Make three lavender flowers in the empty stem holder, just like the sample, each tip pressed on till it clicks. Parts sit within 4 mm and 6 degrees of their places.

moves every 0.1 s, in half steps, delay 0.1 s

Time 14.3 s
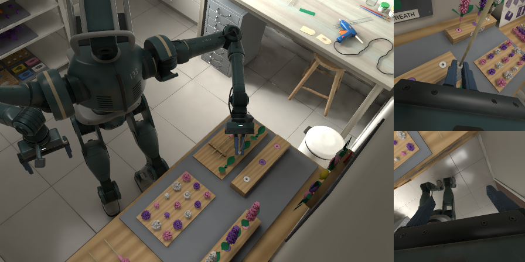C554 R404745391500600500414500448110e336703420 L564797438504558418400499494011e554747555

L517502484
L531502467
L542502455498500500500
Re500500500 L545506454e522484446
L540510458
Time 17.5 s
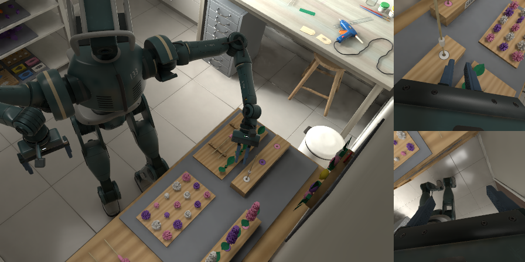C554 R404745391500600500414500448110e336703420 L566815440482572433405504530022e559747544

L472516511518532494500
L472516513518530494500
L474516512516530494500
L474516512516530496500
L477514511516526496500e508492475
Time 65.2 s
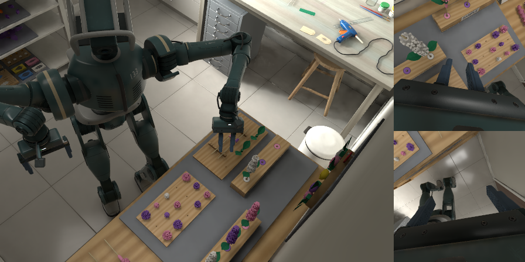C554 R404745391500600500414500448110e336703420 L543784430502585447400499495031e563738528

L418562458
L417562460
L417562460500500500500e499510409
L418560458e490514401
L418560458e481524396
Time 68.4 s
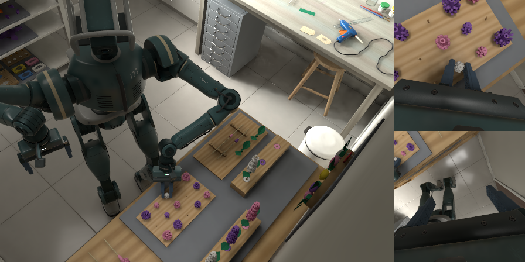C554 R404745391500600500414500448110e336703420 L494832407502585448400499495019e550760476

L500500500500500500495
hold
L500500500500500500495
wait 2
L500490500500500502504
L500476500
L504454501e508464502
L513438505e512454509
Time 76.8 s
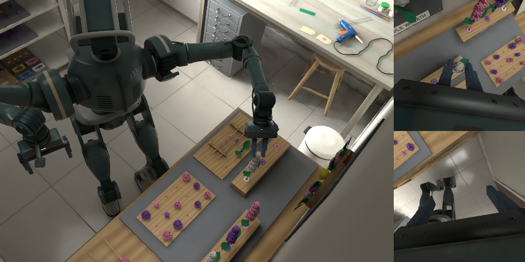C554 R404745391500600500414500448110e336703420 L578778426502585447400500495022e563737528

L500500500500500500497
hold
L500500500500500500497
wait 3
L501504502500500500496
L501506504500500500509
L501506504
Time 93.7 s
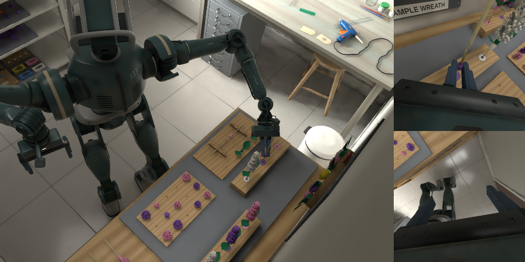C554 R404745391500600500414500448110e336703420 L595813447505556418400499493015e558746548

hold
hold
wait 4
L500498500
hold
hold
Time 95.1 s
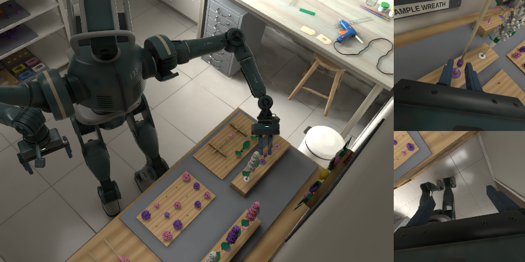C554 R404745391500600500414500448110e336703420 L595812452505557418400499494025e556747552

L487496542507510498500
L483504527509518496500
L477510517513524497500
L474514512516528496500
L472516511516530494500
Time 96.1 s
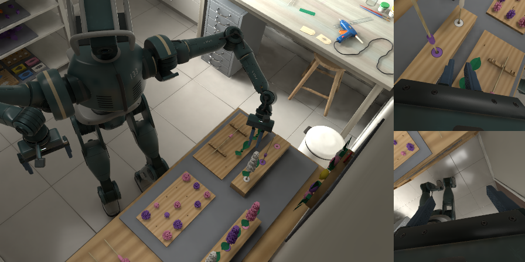C554 R404745391500600500414500448110e336703420 L582817462476576440409504541022e556747552

L472516511518530494500
L471514509518530494500
L475512508514526495500
L482510508511522497500
L488508507509516498500
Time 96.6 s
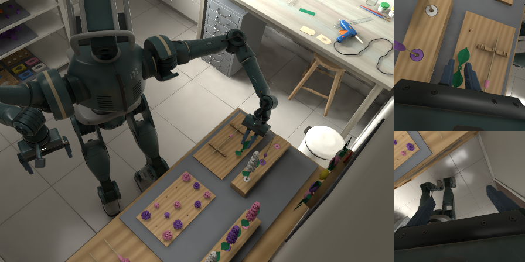C554 R404745391500600500414500448110e336703420 L575821465466584458423500563022e558746547

L493504504504510499500
L496502501502504499500
hold
hold
hold
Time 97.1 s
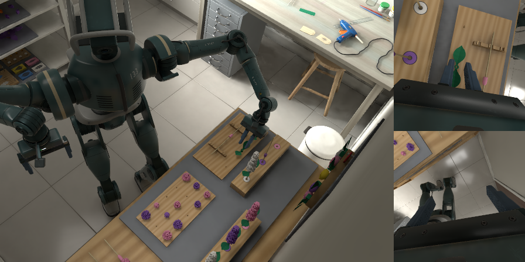C554 R404745391500600500414500448110e336703420 L574821466465586462426499567022e559746546

L502510500
L502524500
L502542500
L500552502
L500544502
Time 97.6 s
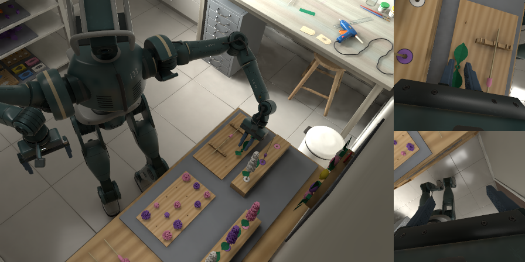C554 R404745391500600500414500448110e336703420 L574829466465586462426499567022e560747543

L500530500
L500516500
L500504500
hold
L500500500500500500488
hold
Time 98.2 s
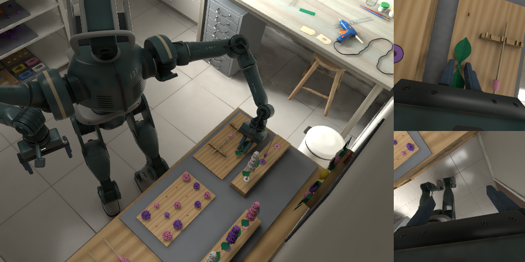C554 R404745391500600500414500448110e336703420 L574833466465586462425499567022e560747541

hold
hold
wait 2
L500492500
L500478500
L502456500
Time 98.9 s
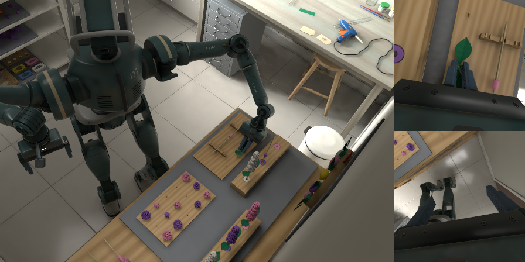C554 R404745391500600500414500448110e336703420 L574831466465586462425499567012e560747542

L504438499
L509420496
L514408493
L515400491
L515398491
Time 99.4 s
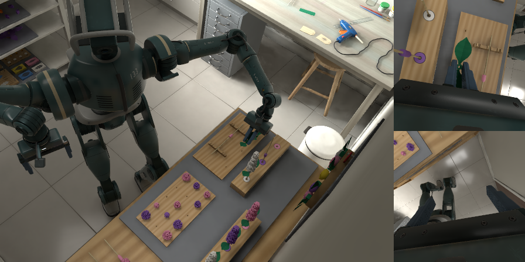C554 R404745391500600500414500448110e336703420 L577809465465586462426500567012e558745547

L517398492
L517400490
L518402488
L520406485
L524424479
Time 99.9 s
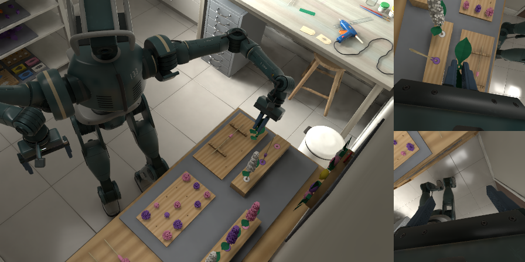C554 R404745391500600500414500448110e336703420 L582782462465586462426500567012e559741543

L527444474
L524464477
L516480486e504482478
L508492494
hold
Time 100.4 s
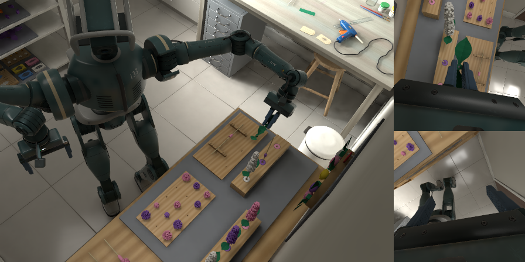C554 R404745391500600500414500448110e336703420 L588772457465586462426500567012e561736535

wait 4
L500502500
hold
L500502500
hold
hold
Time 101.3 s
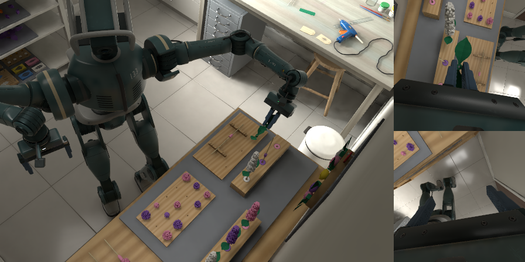C554 R404745391500600500414500448110e336703420 L588773457465586462426500567012e561736535

hold
L506500491
L515500481
L525500465
L530502456500498498500
L524508463
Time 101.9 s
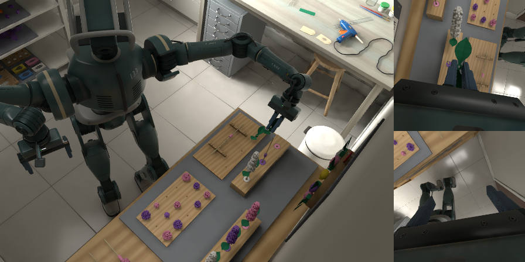C554 R404745391500600500414500448110e336703420 L593773450466586462425500567012e563735526

L516514479
L508524492
L502534499
L500550500
L502568500
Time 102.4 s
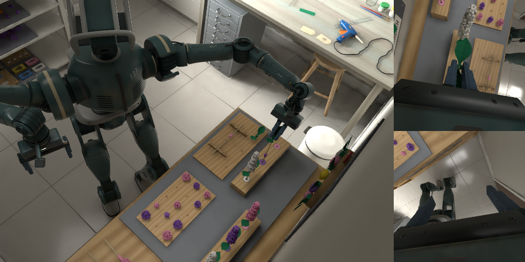C554 R404745391500600500414500448110e336703420 L595781447467586462425500566012e563737523

L501582502
L500588502e502518499
L500584500e501518496
L500572500
L502554500
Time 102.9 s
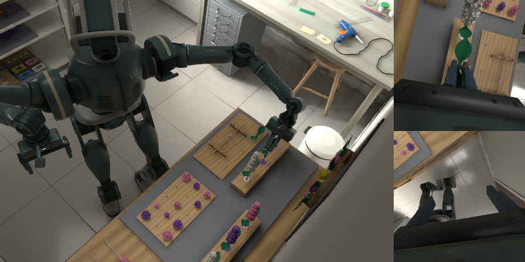C554 R404745391500600500414500448110e336703420 L595804448466586462425500566012e564743523

L502532500
L500514500
L500504500500500500511
hold
hold
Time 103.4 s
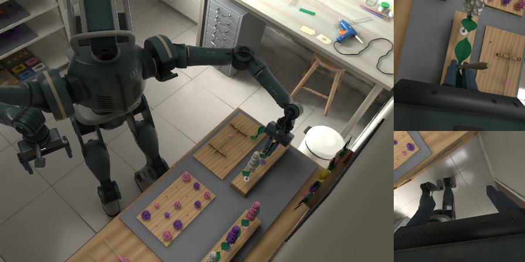C554 R404745391500600500414500448110e336703420 L595808448466586462425500566018e564744522

hold
hold
hold
hold
L503490505
L508478510
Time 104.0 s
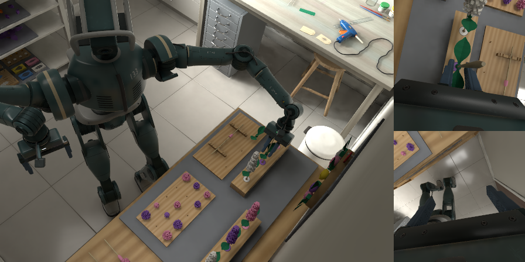C554 R404745391500600500414500448110e336703420 L595808448466586462425500566023e564744522

L513464516
L514454524500500500523
L500460533
L482472539
L457486547
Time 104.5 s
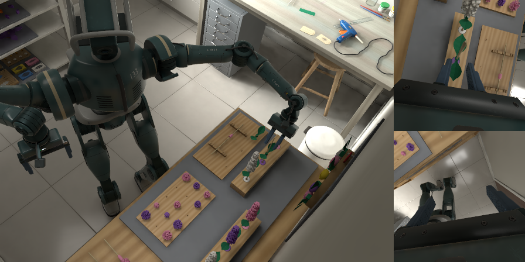C554 R404745391500600500414500448110e336703420 L596798454467586462425500566040e563742530

L439498553500498500500
L429506534500496500500
L428510506500492500500
L429514470500488502500
L431518439500484502500
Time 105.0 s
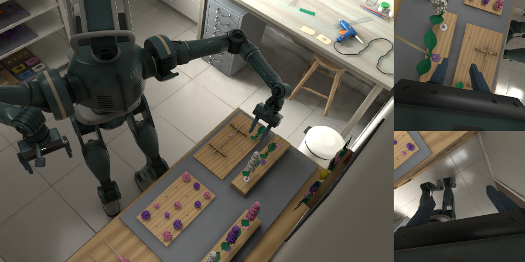C554 R404745391500600500414500448110e336703420 L581798462468586461423501563046e558744546

L433522423500482502500
L434522419500480500500e512492462
L434520419498480500500e513486456
L434520417498480500500
L434520417500480502500
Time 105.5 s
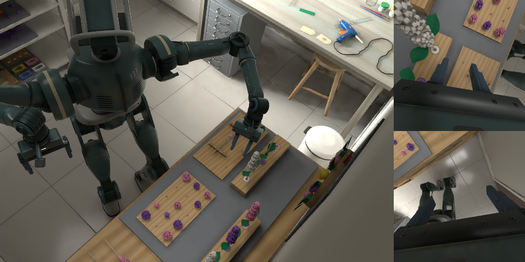C554 R404745391500600500414500448110e336703420 L560804441476586455412500548046e562742536

L434522419500480502500
L434520419498480500500
L434520419498480500500
L433520417498480501500e500484405
L434520417498478501500e493488399
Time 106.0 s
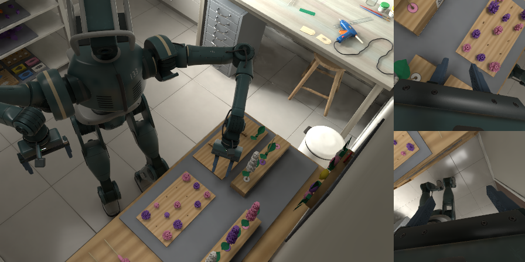C554 R404745391500600500414500448110e336703420 L542810419484586451405500531046e564740512

L436518420498478500500e485498397
L434520419498480500500e477502395
L434520419498480501500
L434518419498480501500
L433520421500478502500
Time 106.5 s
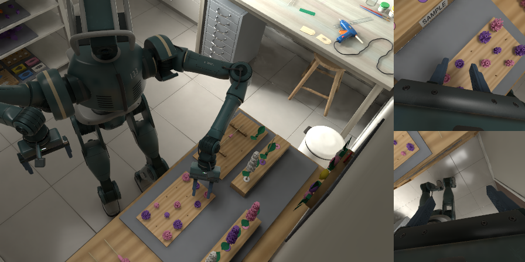C554 R404745391500600500414500448110e336703420 L523816396493585448401500513046e556741484

L435518423500480502500e449520409
L443516434498482501500e449516423
L454512445498486500500e454512439
L470510463500490500500
L483504477
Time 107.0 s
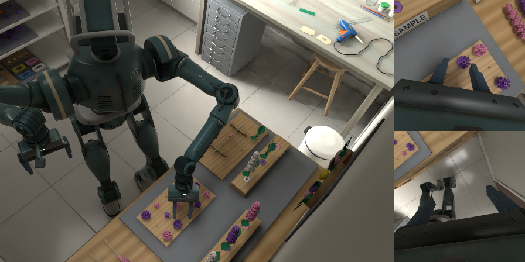C554 R404745391500600500414500448110e336703420 L509820379501585447400500498046e545745467

L492504490500498500500
hold
hold
hold
L500510502
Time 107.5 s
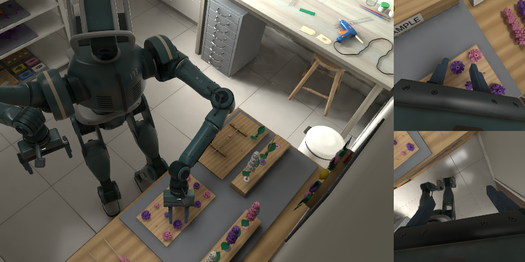C554 R404745391500600500414500448110e336703420 L507821376502585448400500495046e542746463

L500524502
L500540502
L500550502
L500544500
L500530500
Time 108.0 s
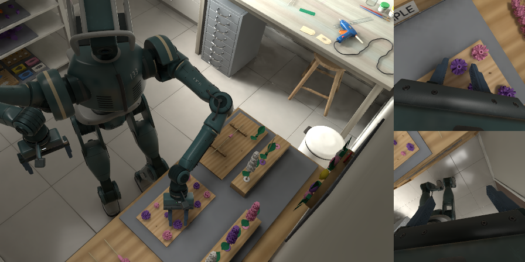C554 R404745391500600500414500448110e336703420 L507831377502585448400500495046e541752463

L500514500
L500504500
hold
L500500500500500502486
hold
hold
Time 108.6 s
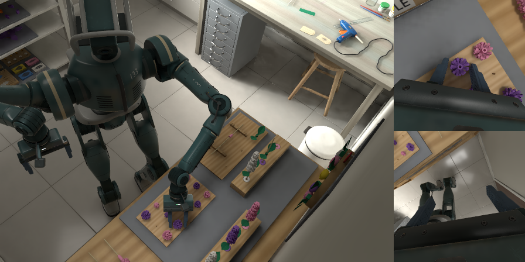C554 R404745391500600500414500448110e336703420 L507833377502585447400499495041e541754463

hold
L500500500500500500496
hold
hold
L500490500
L500478500
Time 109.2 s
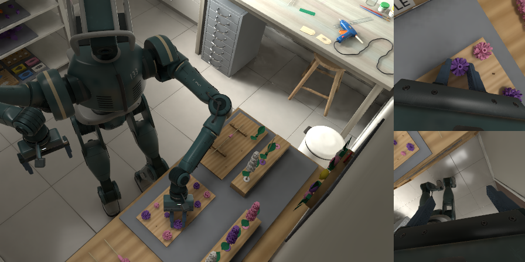C554 R404745391500600500414500448110e336703420 L507832377502585447400499495033e541753463

L503458503
L508442510e517458515
L524438529e529454530
L542444546500500498500e542458552
L553450559e547464566
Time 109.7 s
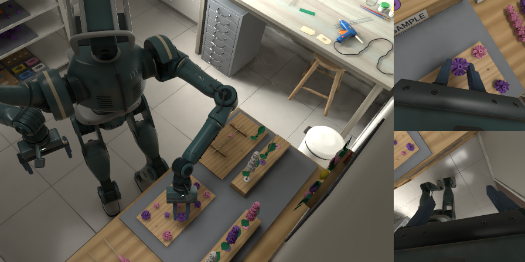C554 R404745391500600500414500448110e336703420 L510819381502585447400499495033e545746467

L559458569e548468578
L562458572e546468588
L564456572
L566458575
L564460574
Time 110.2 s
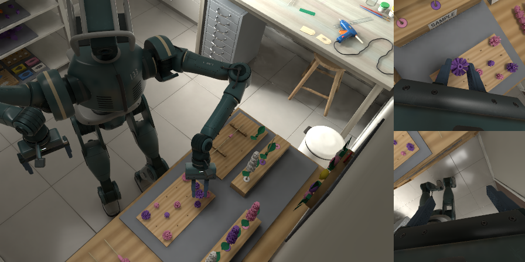C554 R404745391500600500414500448110e336703420 L529806402502585447400499495033e560736494

L564458572
L564458572e512488598
L564458574e505490600
L564458574
L564458574
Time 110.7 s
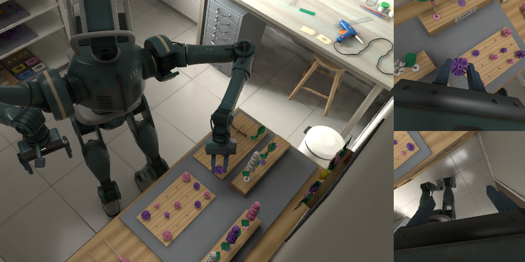C554 R404745391500600500414500448110e336703420 L546794422502584446400499495033e563735522

L562458572
L564458572
L564458574
L564458574
L562458572
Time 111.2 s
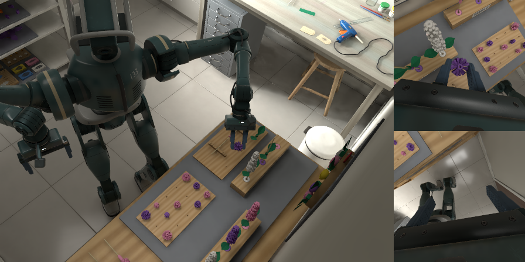C554 R404745391500600500414500448110e336703420 L563782442502584446400499495033e559741545

L568460567
L572462558
L570470543
L561478526
L547488512
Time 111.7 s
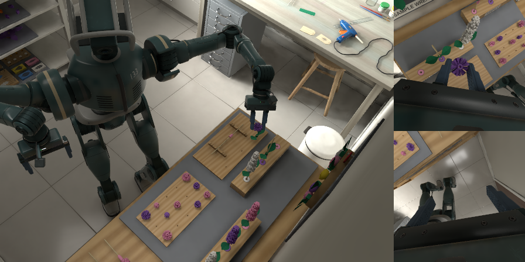C554 R404745391500600500414500448110e336703420 L582773455502584446400499495033e556744552

L528494505
L512496501
hold
L500500500
hold
L502500499
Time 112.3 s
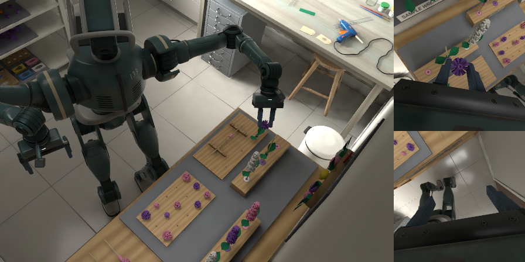C554 R404745391500600500414500448110e336703420 L586772456502584446400500495033e556743551

L508500492
L517500484
L530500471
L541500461e515472456
L538504464
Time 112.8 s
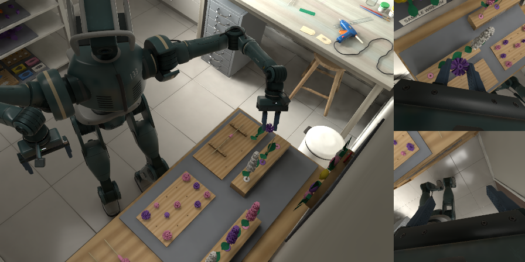C554 R404745391500600500414500448110e336703420 L592772450502585447400499495033e559739545

L528508472
L514520485
L503528495
L500542502
L499558504
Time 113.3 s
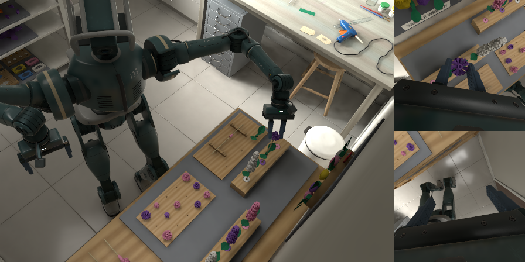C554 R404745391500600500414500448110e336703420 L596779446502584447400500495033e560739541

L500574502
L501584502
L501582502
L500574502
L500554502
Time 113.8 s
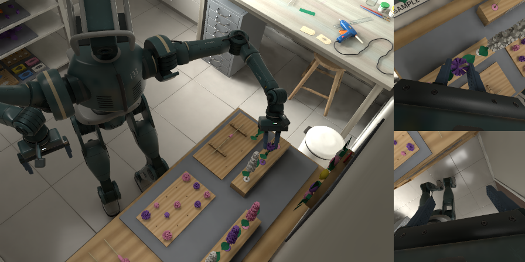C554 R404745391500600500414500448110e336703420 L596800447502584447400499495033e560743541

L500532500
L500514500
L500504500500500500513
hold
hold
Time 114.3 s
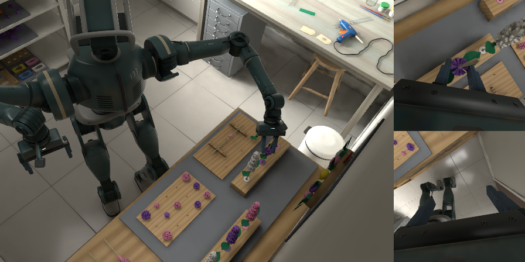C554 R404745391500600500414500448110e336703420 L596804447502584446400499495043e560743541

hold
hold
hold
L499490506
L499478512
L498462522
